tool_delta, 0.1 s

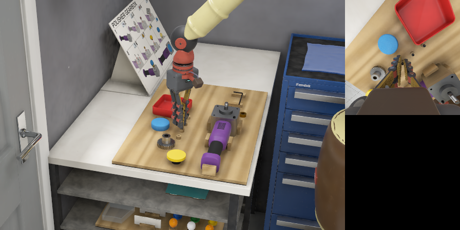R 49 894 1615, 0 100 0, 80 0 60, 7. Base. Camera 943, 1 48 88, 100 -2 0

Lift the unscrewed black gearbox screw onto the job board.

R499500504500500500493 B500500500
